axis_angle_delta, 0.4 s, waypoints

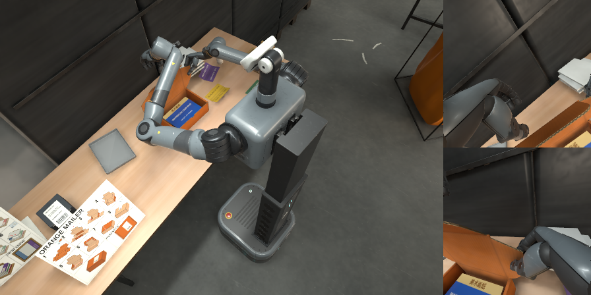R 650 -147 1071, -6 71 -70, 100 4 -5, 0, tips 17 39 123, 24 53 125, 6 53 124, -13 52 120. L 658 29 1230, 4 0 -100, -100 -1 -4, 43, tips 17 -17 124, 26 -76 125, 6 -76 125, -15 -77 121. Base. Camera -306 580 2237, 37 -36 -86, -74 -67 -4

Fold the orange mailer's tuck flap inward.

right position: 0.0 0.0 0.0; rotation: -0.80 0.61 -0.02 0.1; gripper: 0.0; thumb: 0.5 2.8 -1.4; index: -0.1 -1.8 -0.8; middle: 0.0 -0.3 -0.1; ring: 0.0 -0.5 -0.3
left position: -0.7 0.0 -1.3; rotation: 0.01 0.02 1.00 0.8; gripper: 4.2; thumb: 0.0 0.0 0.0; index: 0.0 0.0 0.0; middle: 0.0 0.1 0.0; ring: 0.0 0.1 0.0
base: 0.0 0.0 0.0
